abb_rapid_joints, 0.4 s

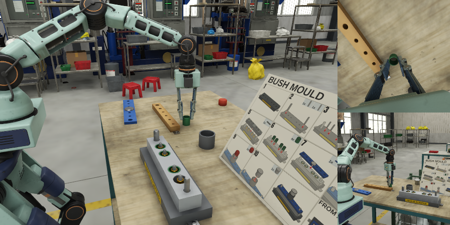R joints -25 60 -48 71 45 67 80, 647 -7 49, 1 0 -100, 96 -26 1, 31. Torso joints 353. Base. Camera 289 -852 431, 29 88 -38, 95 -32 -1
MoveAbsJ [-24.8,59.8,-48.5,71.0,44.5,67.4,80.1], vmax, fine, tool0;
g_MoveTo 30.7;
Set_torso [352.6];
Set_base [0.0,0.0,0.0];

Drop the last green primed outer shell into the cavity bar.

MoveAbsJ [-23.7,55.4,-51.1,74.7,43.3,69.2,75.7], vmax, fine, tool0;
g_MoveTo 22.0;
Set_base [-0.1,-0.2,0.0];
